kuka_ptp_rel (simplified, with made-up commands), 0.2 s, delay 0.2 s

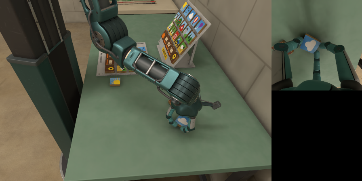R joints 26 10 74 40 -85 85, 427 -93 845, 2 0 -100, -45 -89 0, 42, tips 0 -52 154, 15 9 151, -16 9 152. Torso joints 835. Base. Camera 338 -499 1378, -14 71 -69, 98 21 1

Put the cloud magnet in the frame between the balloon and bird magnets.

PTP_REL {A1 -1.48, A2 -2.23, A3 5.25, A4 -0.25, A5 -5.41, A6 -5.45}
GRIP(26.6)
